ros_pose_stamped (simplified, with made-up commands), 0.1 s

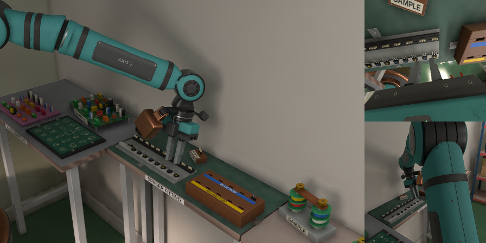R 844 101 57, -17 -24 -96, 81 -59 0, 22. Base. Camera 960 -1019 764, -7 88 -46, 100 8 1
pose: {position: {x: 0.8436, y: 0.1011, z: 0.0568}, orientation: {x: 0.882, y: 0.448, z: -0.133, w: 0.069}}
gripper: {position: 0.0219}
base: {forward: 0.0000, left: 0.0000, turn_left: 0.000}

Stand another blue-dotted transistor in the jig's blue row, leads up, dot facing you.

pose: {position: {x: 0.8417, y: 0.1031, z: 0.0506}, orientation: {x: 0.876, y: 0.449, z: -0.156, w: 0.082}}
